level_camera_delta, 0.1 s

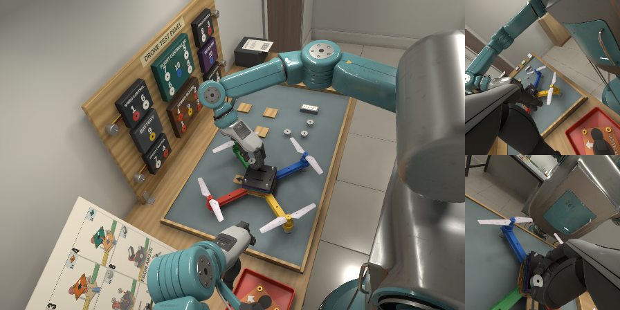R -24 678 566, 0 100 0, 71 1 -70, 14, tips 14 32 123, 23 62 125, 6 60 124. L -55 596 238, 0 100 0, -40 0 -92, 96, tips 15 12 123, 21 -104 125, 4 -106 125. Base. Camera 778, -8 75 66, 99 11 0

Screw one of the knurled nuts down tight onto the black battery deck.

R501499501500561500486t502510498i499494499m500497499 L500500500t500500500i500499500m500501500
